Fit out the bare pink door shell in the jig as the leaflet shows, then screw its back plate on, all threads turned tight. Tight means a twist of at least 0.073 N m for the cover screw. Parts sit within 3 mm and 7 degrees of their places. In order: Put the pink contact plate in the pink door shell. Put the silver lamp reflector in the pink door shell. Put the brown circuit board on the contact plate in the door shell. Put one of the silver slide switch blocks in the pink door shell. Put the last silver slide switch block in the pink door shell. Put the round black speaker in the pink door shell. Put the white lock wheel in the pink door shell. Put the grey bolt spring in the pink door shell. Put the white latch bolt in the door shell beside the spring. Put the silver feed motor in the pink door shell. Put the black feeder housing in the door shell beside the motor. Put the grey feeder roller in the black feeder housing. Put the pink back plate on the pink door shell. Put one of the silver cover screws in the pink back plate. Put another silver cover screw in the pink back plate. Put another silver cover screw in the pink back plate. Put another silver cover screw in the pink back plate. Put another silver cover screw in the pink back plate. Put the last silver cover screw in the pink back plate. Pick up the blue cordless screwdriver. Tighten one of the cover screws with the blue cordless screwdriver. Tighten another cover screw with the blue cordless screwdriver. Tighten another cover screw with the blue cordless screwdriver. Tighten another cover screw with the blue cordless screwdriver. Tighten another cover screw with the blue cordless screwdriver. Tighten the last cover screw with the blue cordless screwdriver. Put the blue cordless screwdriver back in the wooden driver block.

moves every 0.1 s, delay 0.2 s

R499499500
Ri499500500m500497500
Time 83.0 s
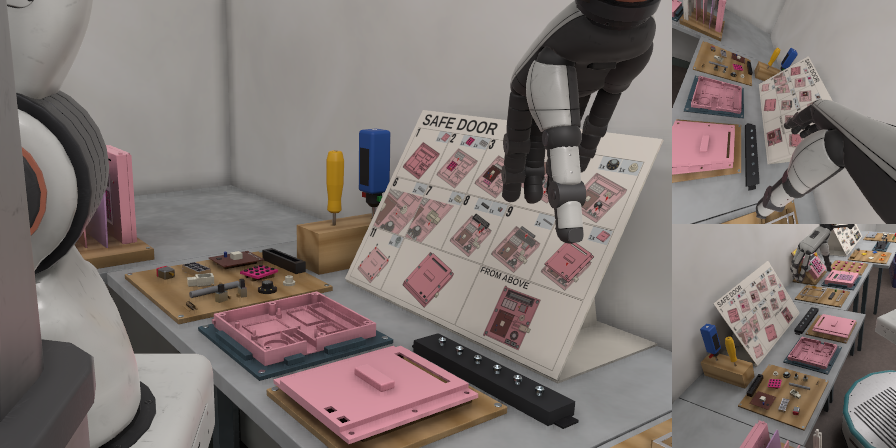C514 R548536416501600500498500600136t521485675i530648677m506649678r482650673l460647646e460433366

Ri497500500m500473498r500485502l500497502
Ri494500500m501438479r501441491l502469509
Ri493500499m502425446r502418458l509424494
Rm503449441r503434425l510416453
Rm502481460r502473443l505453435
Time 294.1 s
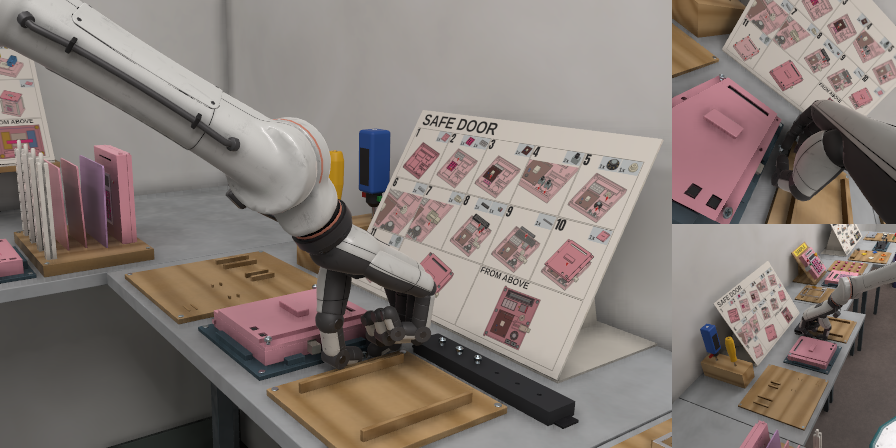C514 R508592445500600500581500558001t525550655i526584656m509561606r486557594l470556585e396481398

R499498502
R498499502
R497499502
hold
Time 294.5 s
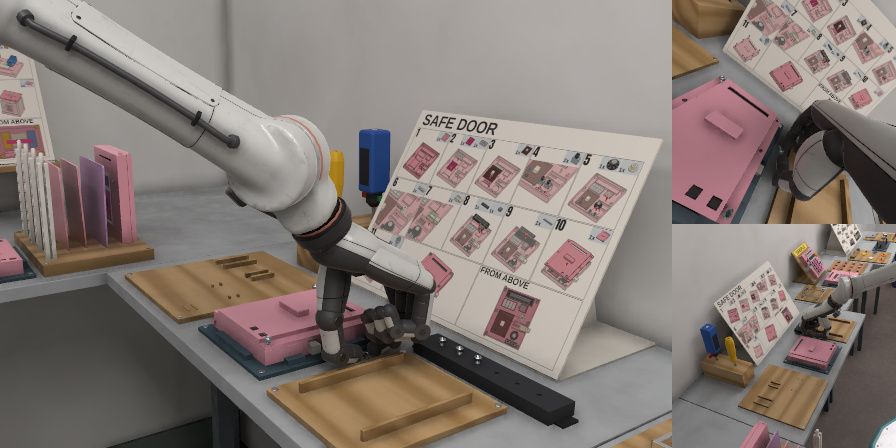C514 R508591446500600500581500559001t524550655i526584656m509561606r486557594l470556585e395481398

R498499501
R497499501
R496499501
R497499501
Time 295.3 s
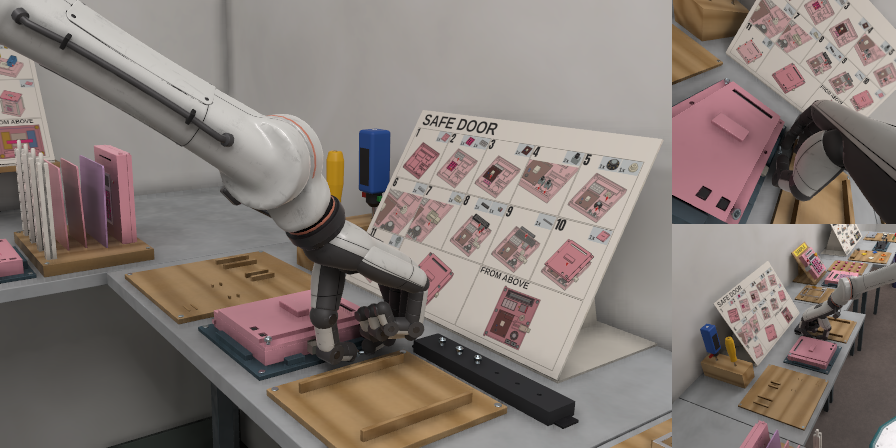C514 R506591447500600500581500559001t524550655i526584656m509561606r486557594l470556585e394480398

hold
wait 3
R499496500
R499493499
R498491499500499500500
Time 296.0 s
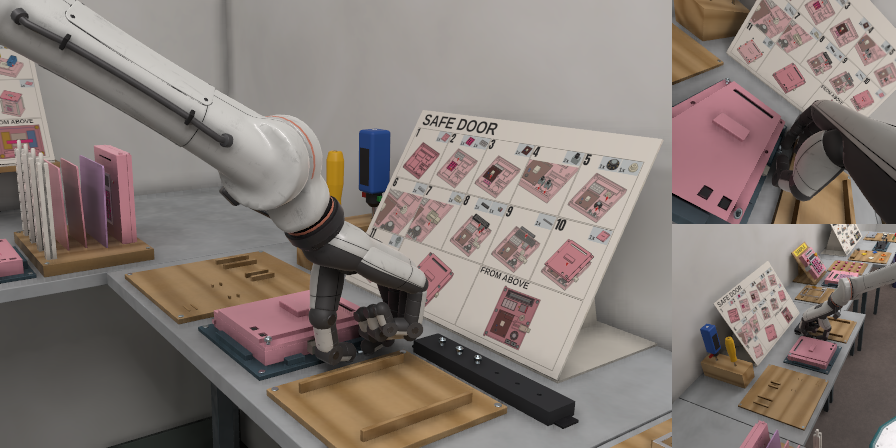C514 R506590447500600500581500559001t524550655i526584656m509561606r486557594l470556585e394480398

R497491499500497500500
R494495499500493500500
R492499498500490500500
R493501498500492501500
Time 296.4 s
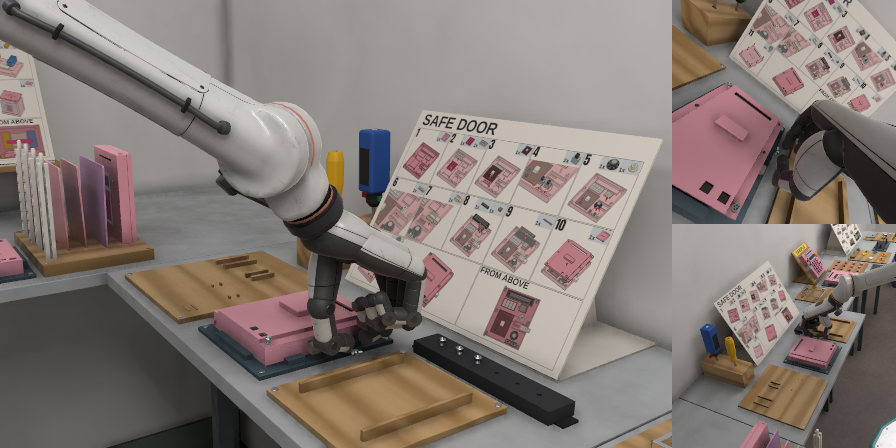C514 R505588446500600500576500565001t524550655i526584656m509561606r486557594l470556585e392479397

R496502499500496501500
hold
hold
hold
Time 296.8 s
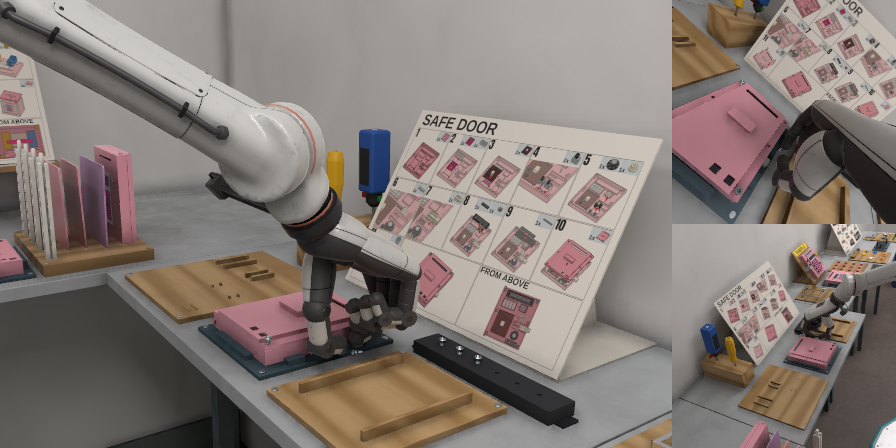C514 R503589446500600500572500569001t524550655i526584656m509561606r486557594l470556585e393480397

hold
R499500500
hold
R499501500
hold
R499501500
hold
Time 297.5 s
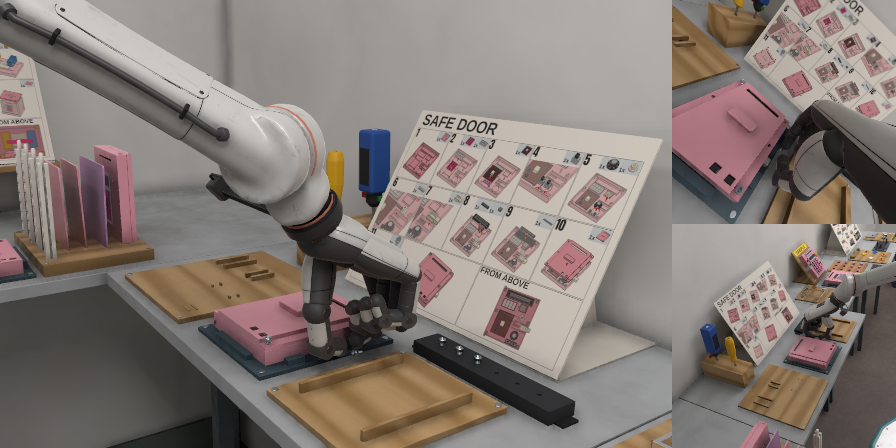C514 R503589446499600500573501569001t524550655i526584656m509561606r486557594l470556585e393480397

hold
R499500500
R499501500
hold
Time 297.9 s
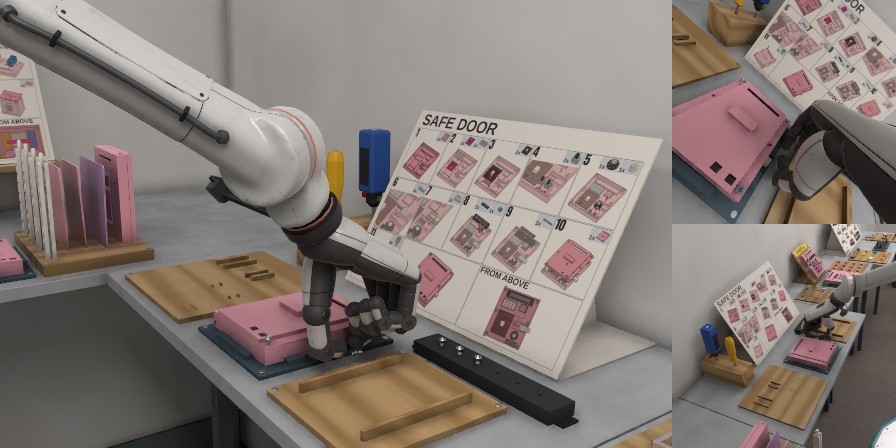C514 R503590446500600500573501569001t524550655i526584656m509561606r486557594l470556585e393480397

hold
Ri499501501
R500499500
hold
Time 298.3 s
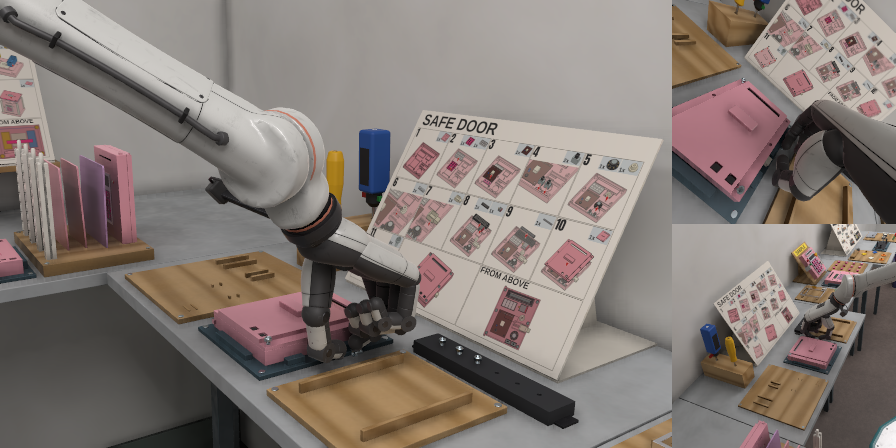C514 R503590446500600500573500569001t524550655i526583656m509561606r486557594l470556585e393480397

hold
R499500500
hold
R500500499
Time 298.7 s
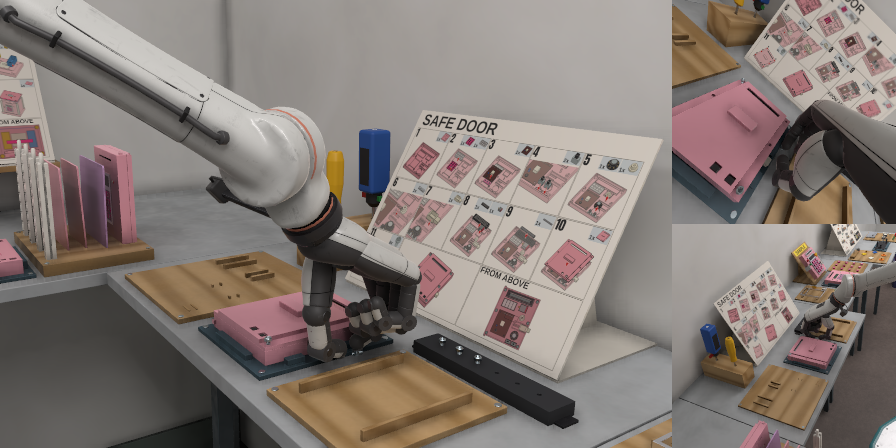C514 R503590446500600500573500569001t524550655i525584656m509561606r486557594l470556585e393480397

hold
R501500498
R501500498
R501500498
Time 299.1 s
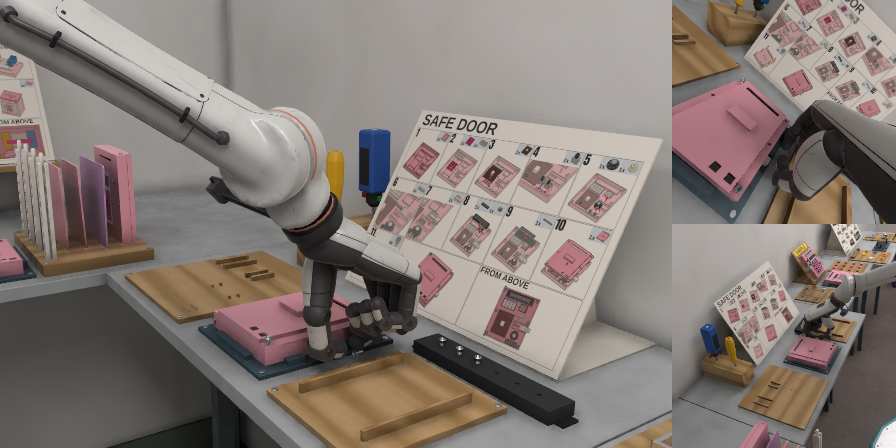C514 R504590445500600500573500569001t524550655i525584656m509561606r486557594l470556585e394480397

R501500499
R501500499
hold
R499499500i500501501m499501500
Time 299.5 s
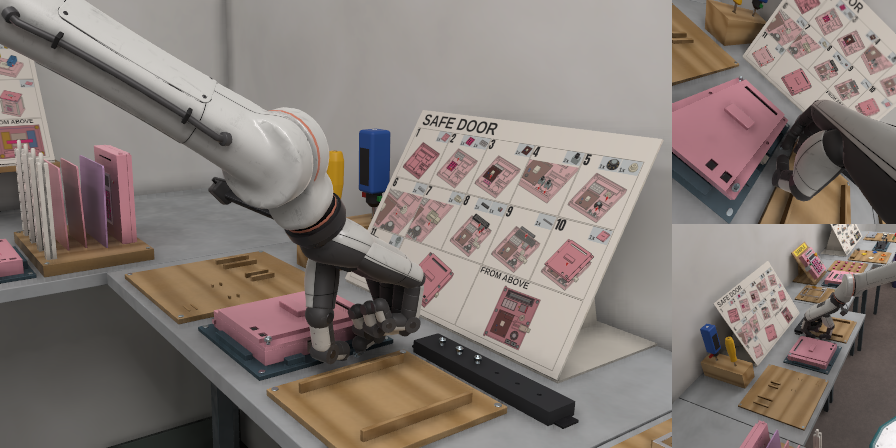C514 R504590444500600500573500569001t524550655i525583656m509561606r486557594l470556585e394480397

R499498500
R499498501i500501501
R498498502
R497498502
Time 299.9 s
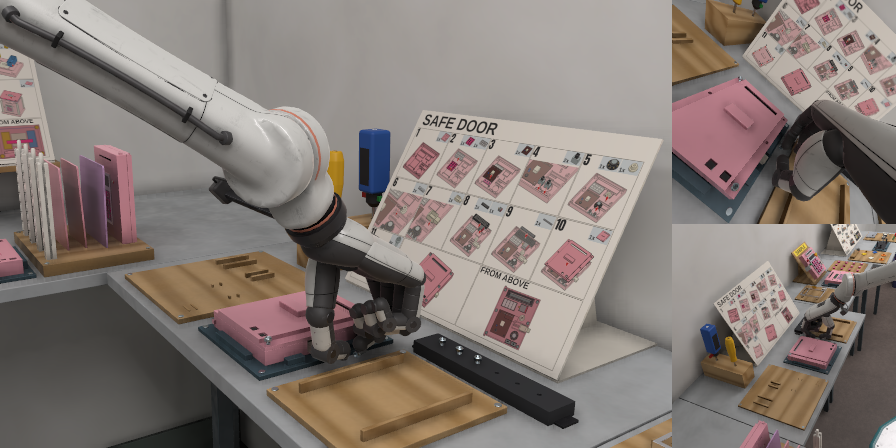C514 R504589444500600500573501569002t524550655i526584657m508562605r486557594l470556585e394480397

R497499502i500499499
R497500502i501499499
R498501501
hold
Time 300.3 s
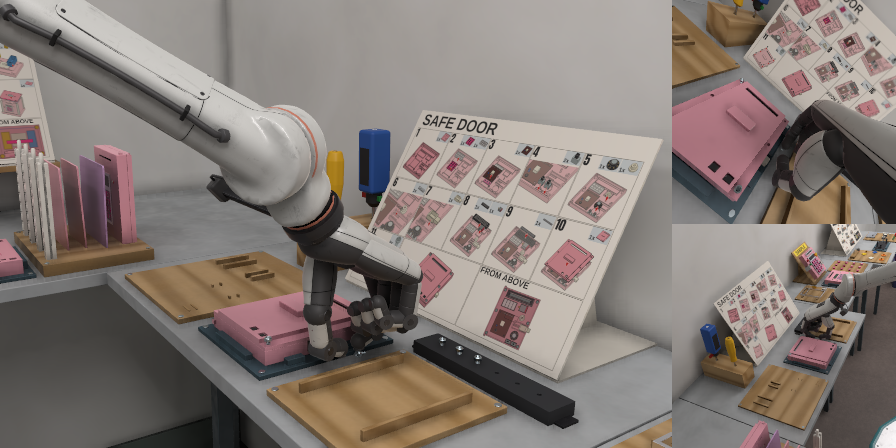C514 R503589445500600500573501569002t524550655i526584657m508562605r486557594l470556585e393480397

R499501500
R500500500
R501500499
R502499497i499500500m501500500
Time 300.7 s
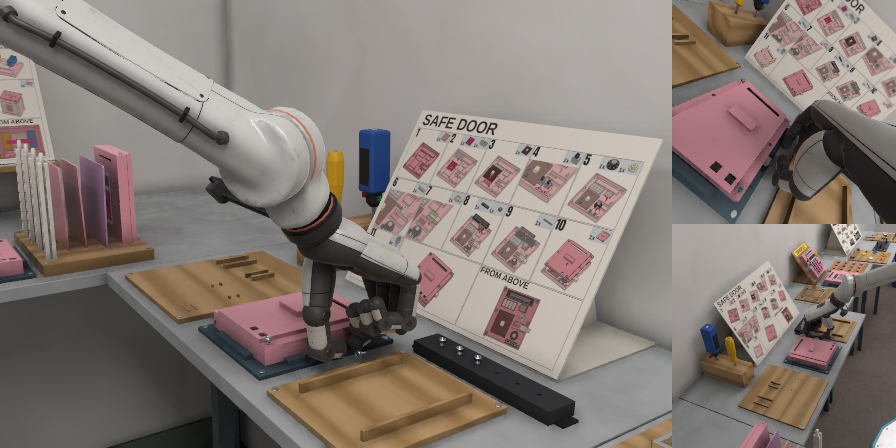C514 R503590446500600500573501569002t524550655i527584656m508562605r486557594l470556585e393480397

R502499497
R502500498
R502500498i499500500
R502499498
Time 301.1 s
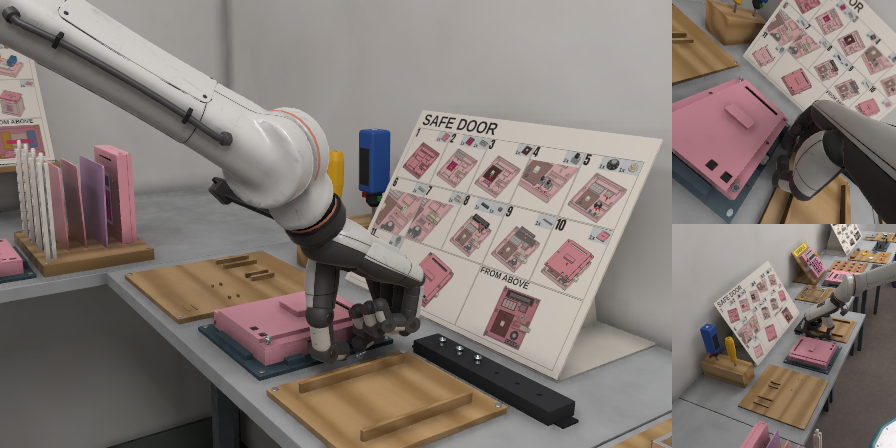C514 R505590444500600500573501569002t524550655i526583656m509562605r486557594l470556585e394480397

R502499498
hold
R500500499
R500499500i500500501
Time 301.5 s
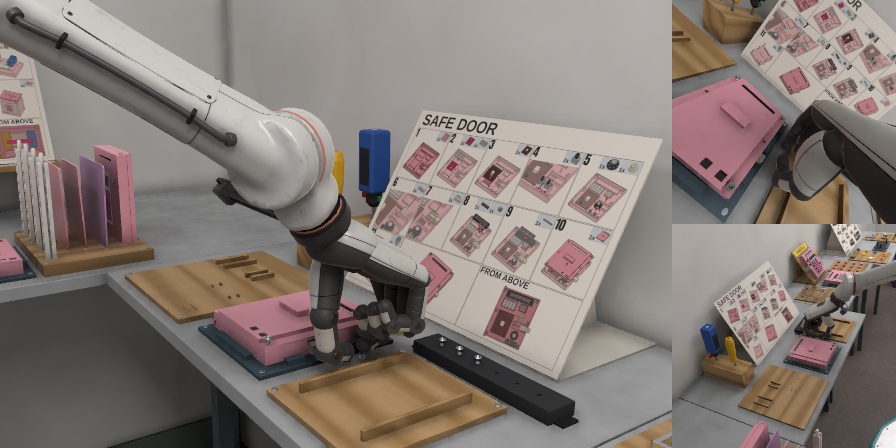C514 R506590444499600500573501569002t524550655i525584656m509562605r486557594l470556585e395480397

R500498500
R499497500
R499495501
R501493502
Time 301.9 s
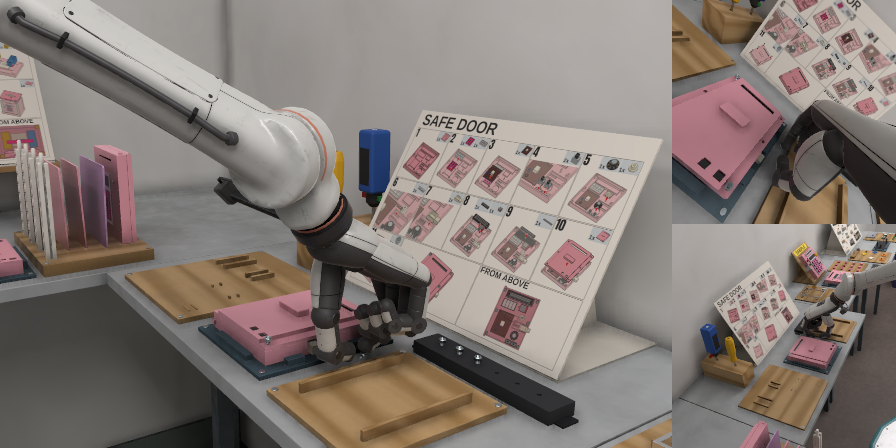C514 R506589443499600500573501569002t524550655i525584657m509562605r486557594l470556585e395480396

R504493505i500500499
R506494507
R505496507
R503498505
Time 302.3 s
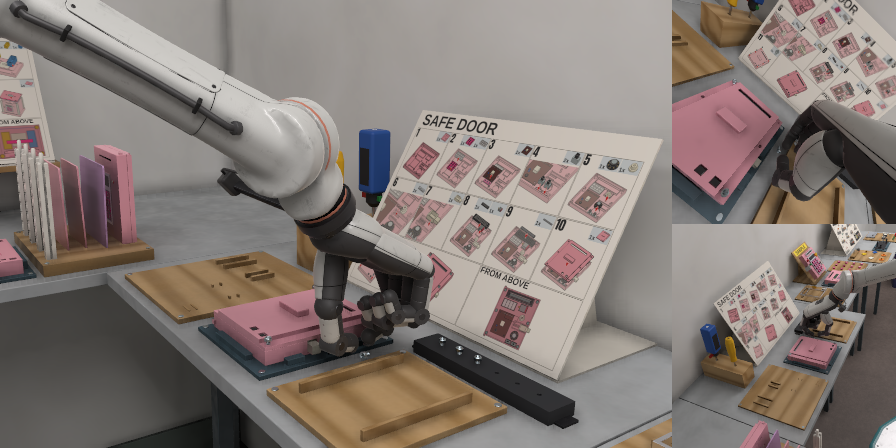C514 R508587445500600500573501569002t524550655i526584657m509562605r486557594l470556585e396481397

hold
hold
hold
hold
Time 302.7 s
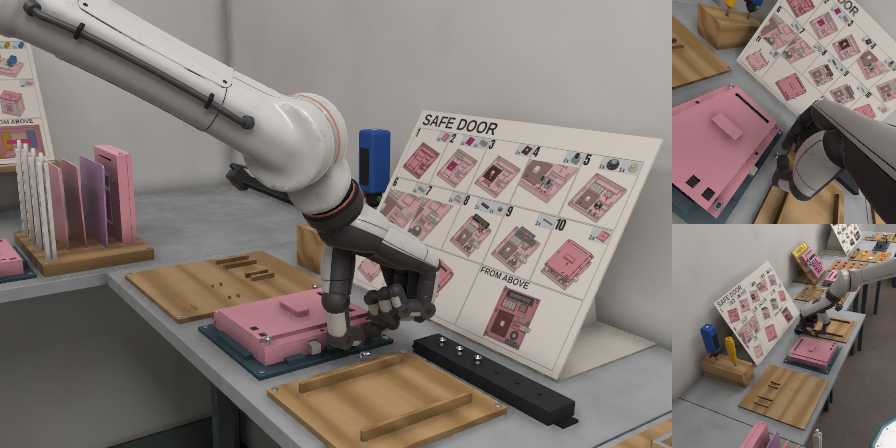C514 R509586447500600500573501569002t524550655i526584656m509562605r486557594l470556585e397481398

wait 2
R499501500501498499500
R499504501
R500507501500498500500
R500508501500498500500
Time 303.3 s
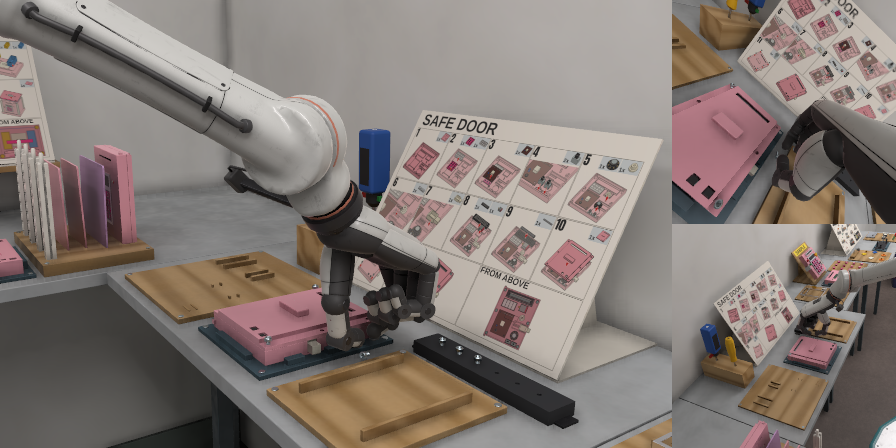C514 R509588447500600500571500570002t524550655i526584656m509562605r486557594l470556585e397481397

R499507501
R499506501500499500500
R499504500
R499502500
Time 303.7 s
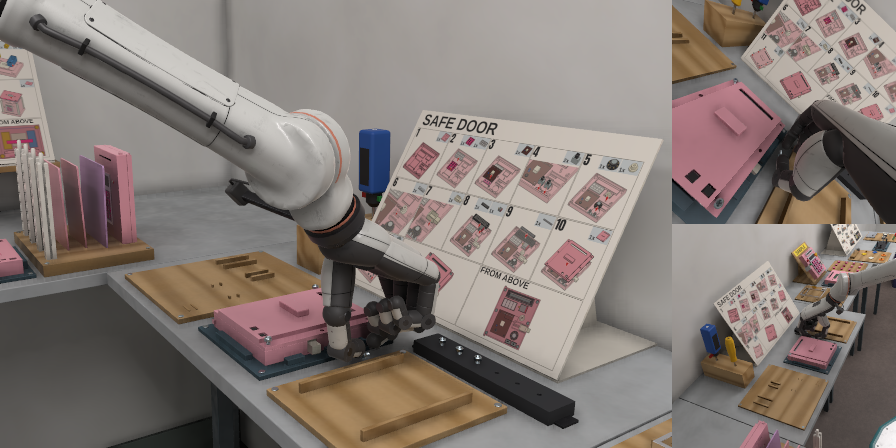C514 R509591447500600500570500572002t524550655i526584656m509562605r486557594l470556585e399482398

hold
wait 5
Rt500505500i500495500
hold
Rt500504500i500495500
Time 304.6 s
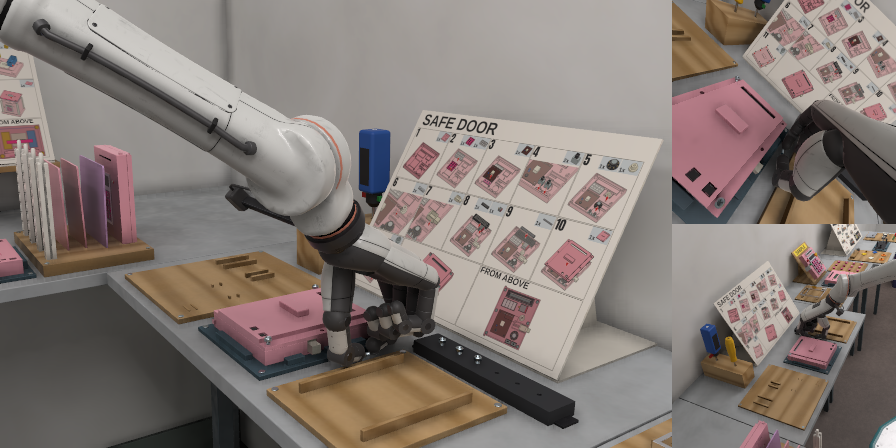C514 R509591447500600500570500572000t524551655i526583657m509562605r486557594l470556585e399482398

Rt501500499i501498499l501500499
Rt501501498i501498498m500500496r500500497l501500497
Rt501503498i501497498m500499495r500500496l501500496
Rm500500495r500500496l500500496
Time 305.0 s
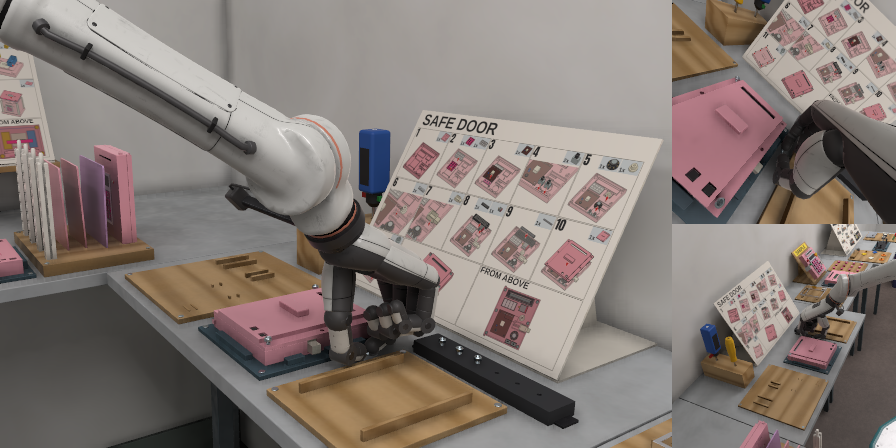C514 R509591447500600500570500572000t524552655i526581657m509562604r486557593l470556584e399482398

Rm500500496r500501496l500501497
hold
R500498500
R500497500
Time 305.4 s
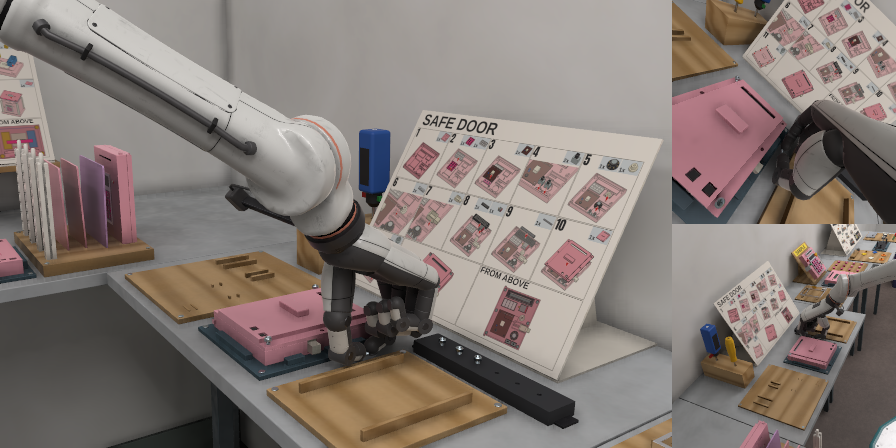C514 R509592447500600500570500572000t525552654i526581657m509562598r486558587l470557579e399482398

R499496500
R499495500
R499494500
R499494500
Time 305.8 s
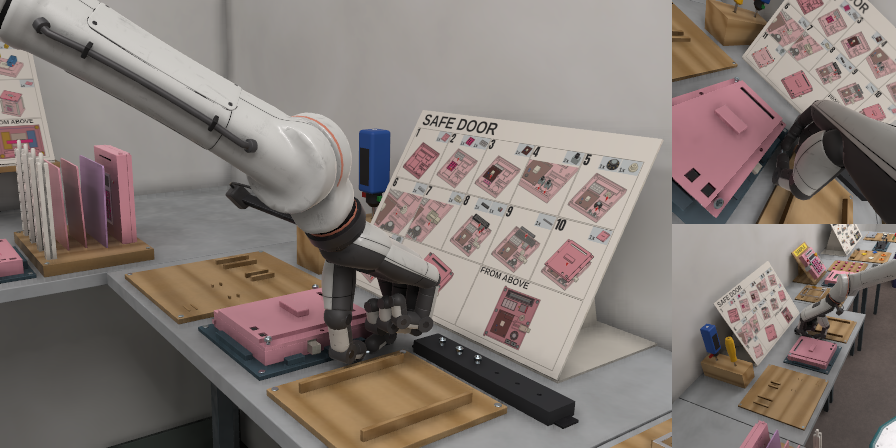C514 R509590447500600500570500572000t525552654i526581657m509562598r486558587l470557579e399482398

R499493500
R499493500
hold
hold
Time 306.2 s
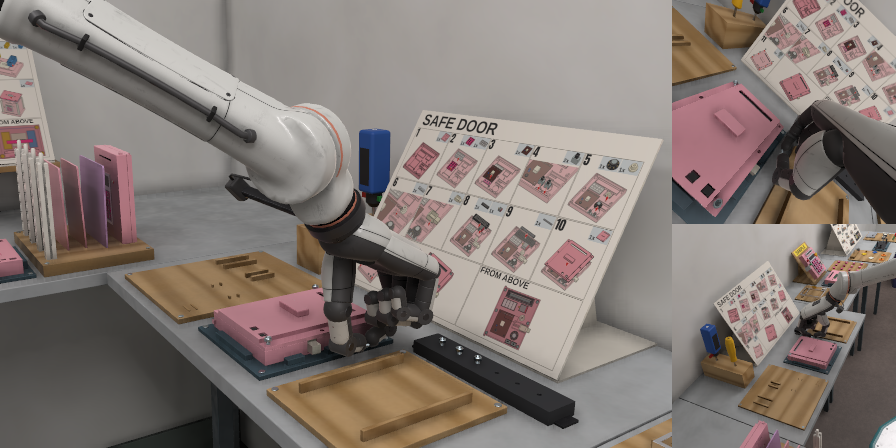C514 R509587447500600500570500572000t525552654i526581657m509562598r486558587l470557579e398481398

hold
hold
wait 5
R499497500
R499493500
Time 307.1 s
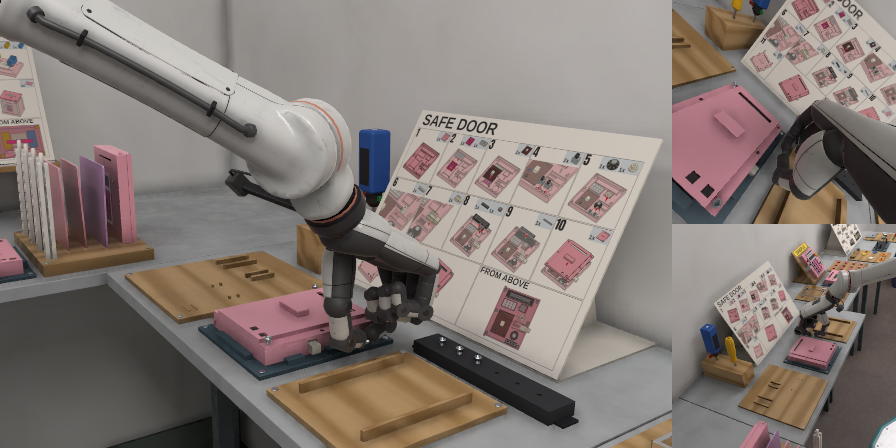C514 R509587447500600500570500572000t525552654i526581657m509562598r486558587l470557579e398481398

R499488500
R500484498500499500500
R502483491500495500500
R504484481500490500500
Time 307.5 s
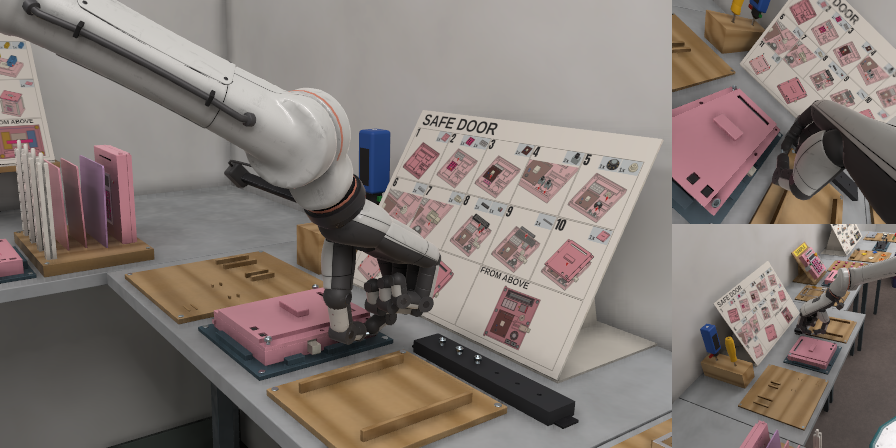C514 R509582446500600500568500573000t525552654i526581657m509562598r486558587l470557579e396481397

R507491469500482500500
R510496459500476500500t500502500i500496498m500500499r499501499l500500499
R511501456501475501500
R510505458501477501500
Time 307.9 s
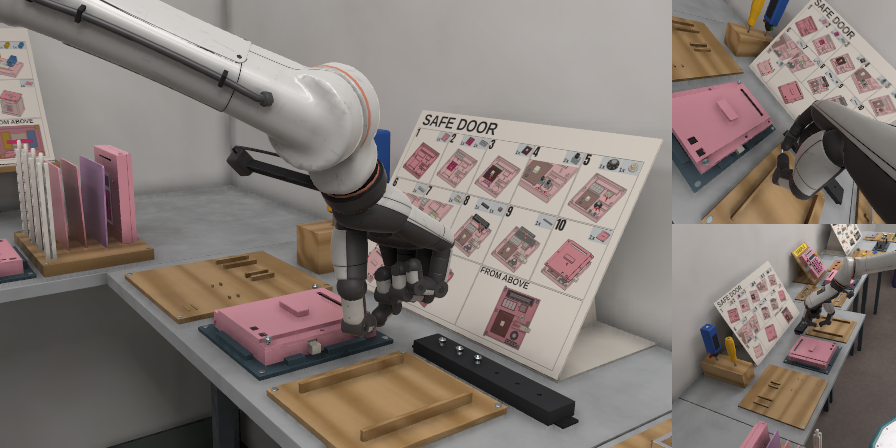C514 R512579432501600500545499589000t524552655i526581657m509562597r486559587l469557578e402483393

R507511468500483501500
R504514481499489501500
R502514492
R500513498
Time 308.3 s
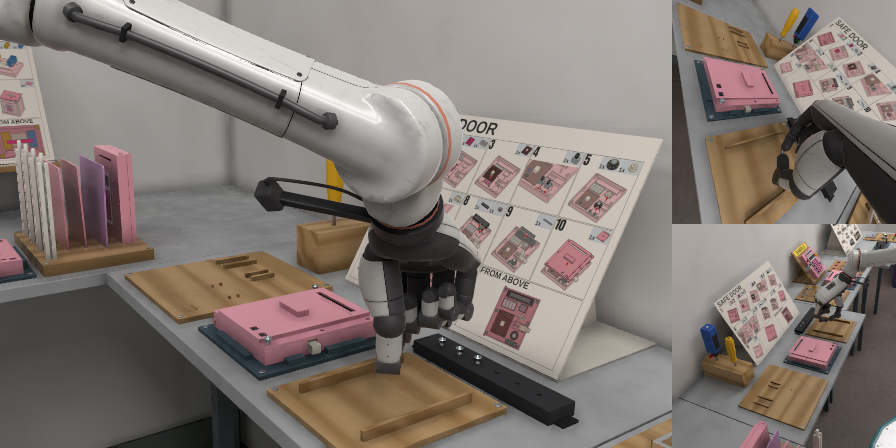C514 R515584420501600500523499597000t524551655i526581657m509562597r486559586l469557578e413488389

R499510500500500501500
R499507501
hold
hold
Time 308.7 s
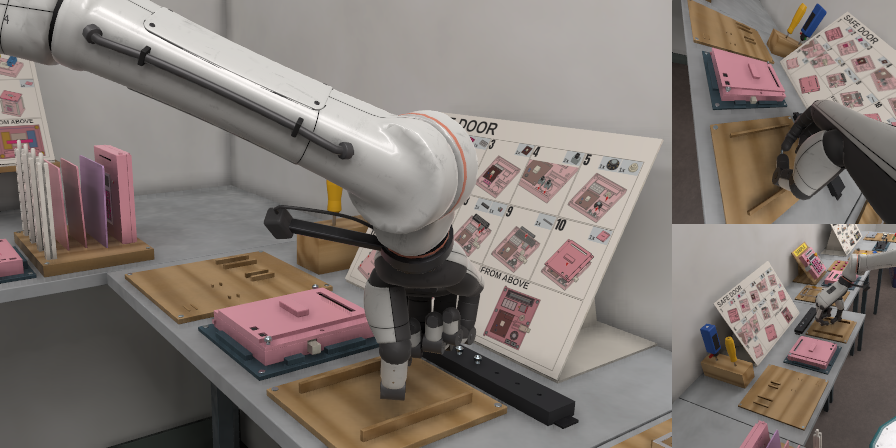C514 R515588420500600501523500597000t524551655i526581657m509562597r486559586l469557578e415490389

hold
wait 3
R499501500
R498503499
R498504499
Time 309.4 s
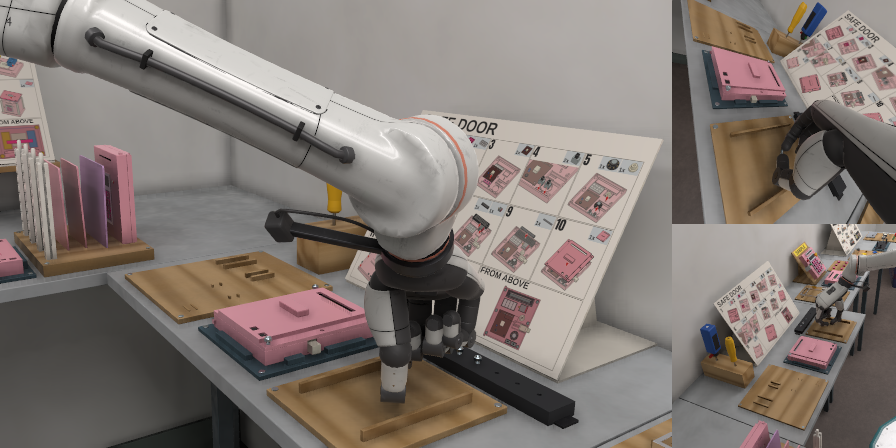C514 R515588420500600500523500597000t524551655i526581657m509562597r486559586l469557578e415490389

R499503500
R499502500
R499501500
R499501500
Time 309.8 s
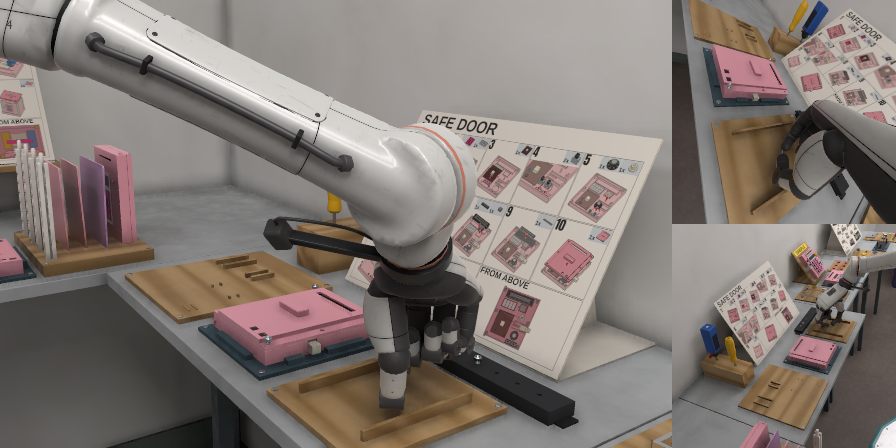C514 R515590420500600500523500597000t524551655i526581657m509562597r486559586l469557578e416490389

hold
R499499500
hold
hold
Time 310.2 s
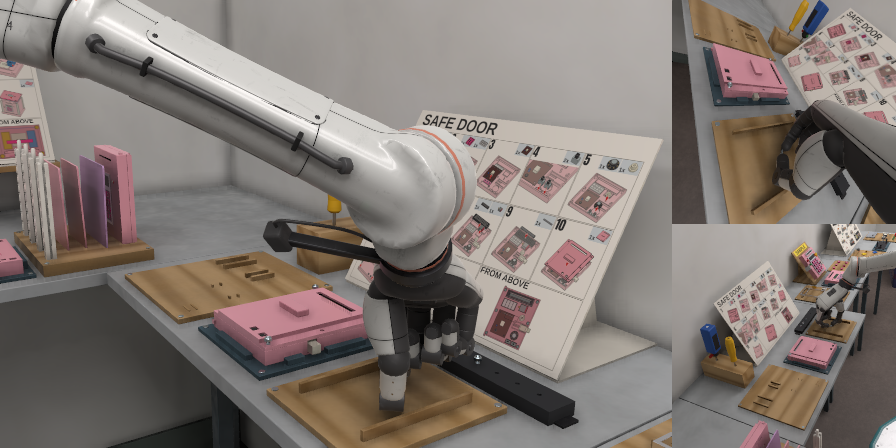C514 R515590420500600500523500597000t524551655i526581657m509562597r486559586l469557578e416490389

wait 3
Ri500498499
Rt500501500i500499500
Rt500499500i500501500
hold
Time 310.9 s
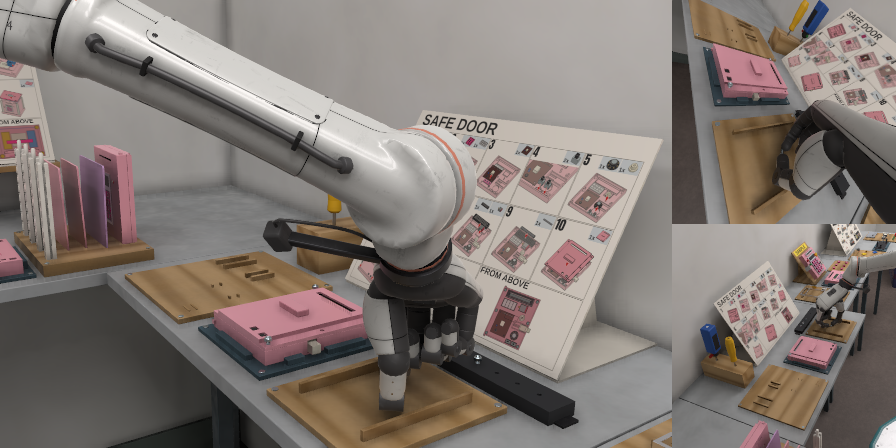C514 R515590420500600500523500597000t524551655i526581657m509562597r486559586l469557578e416490389

Rt500497500i500502500
Rt500497500i499503500
Rt500497500i499504500m500500503r500500503l500500502
Rm500499505r500498504l501498504
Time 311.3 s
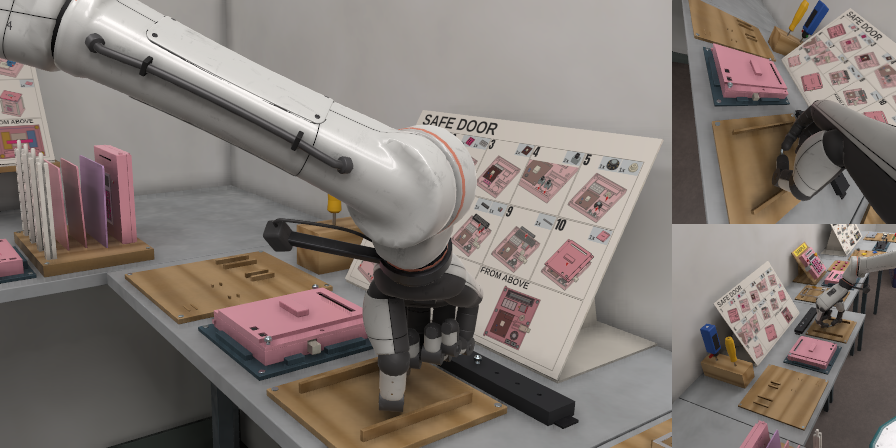C514 R515590420500600500523500597002t524549655i525583657m509562597r486559586l469557578e416490389

Rm500500506r500498505l501498504
Rt500500499r500500503l501500502
Rm499501503r500500503l500500502
hold
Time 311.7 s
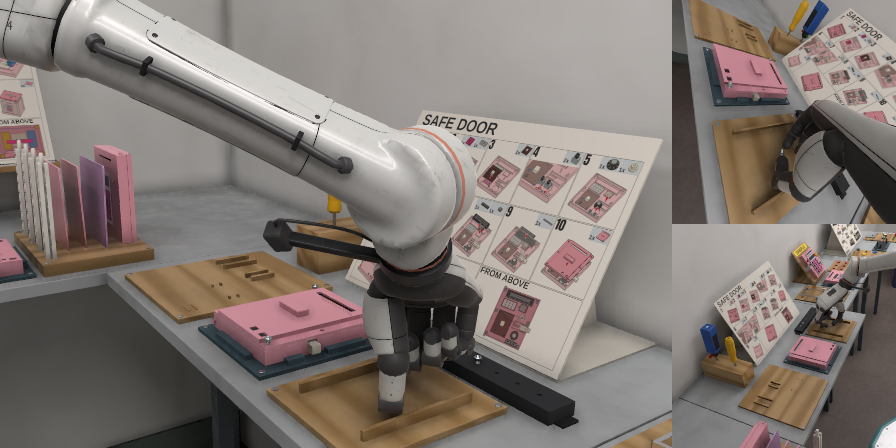C514 R515590420500600500523500597005t524547655i525586657m509561603r486557592l470555583e416490389

Rm500500502
Rl501500501
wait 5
R500496501
R499492501
R499485500
R499482500
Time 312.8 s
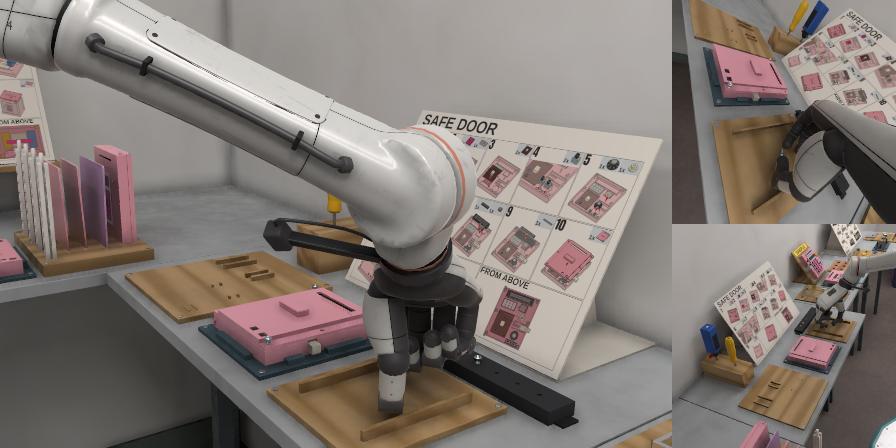C514 R515589420500600500523500597005t524547654i525587657m509561605r486557594l470555585e415490389

R500487500
hold
hold
hold
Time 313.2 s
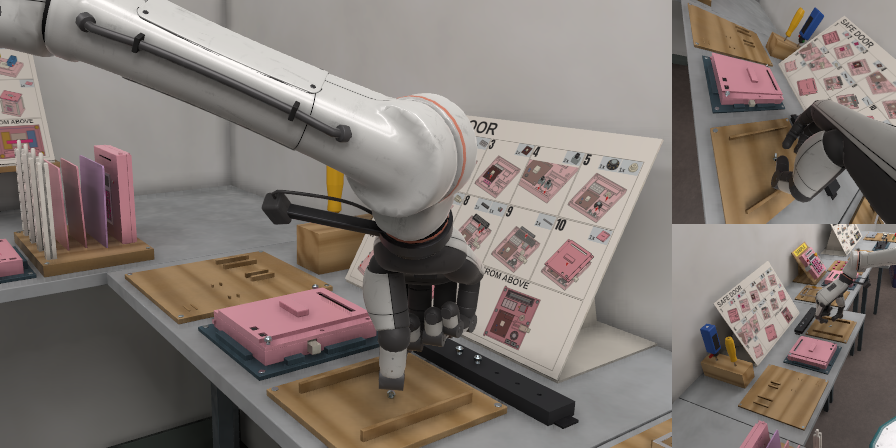C514 R515583420500600500523500597005t524547654i525587657m509561605r486557594l470555585e414489389

R498491500500505500500i500499499
R498485500500511500500t501502499i501497498m500500499r500500499l500501499
R498486499499519499500t500501500i500498499m500501500r500500501l500501500
R497494498499526499500t500502499i500497499m500501499r500500499l500500499
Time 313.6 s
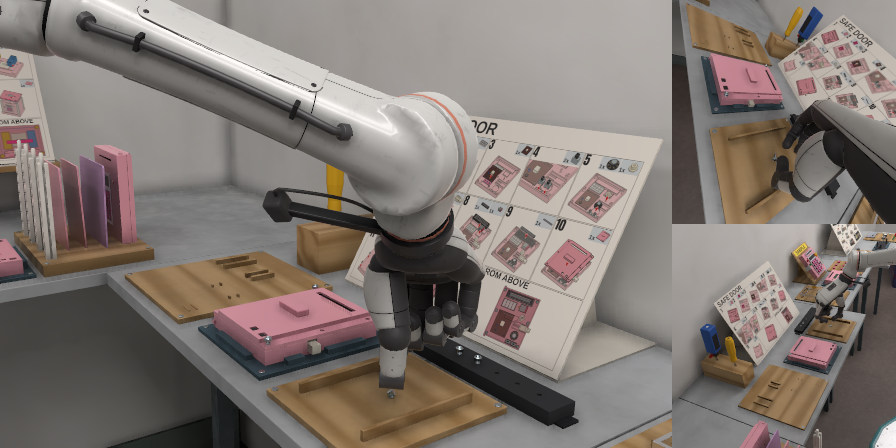C514 R515580419500600501531500595004t524548654i525586656m509561605r486557593l470555584e411487389

R496497497500531499500t501505498i501495498m500500496r500500496l501500497
R497499496500532499500t501507497i501493497m500500495l501501496
R497500497499531499500t500498502i500502502m499500502r500500502l501500502
R497500498499528499500m499500503r500500503l500500503
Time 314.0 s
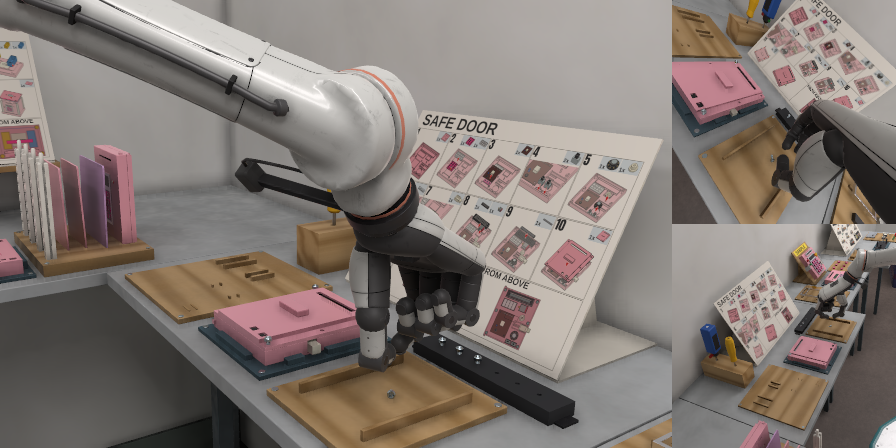C514 R514579418500600500564500577000t525552653i526581654m509562602r486557591l470556582e398481390

R497499498499525499500t499496502i499504502m500500503r500500503
R497500498499522499500m500500502l500500501
R498500499499520499500
R498500499499520499500
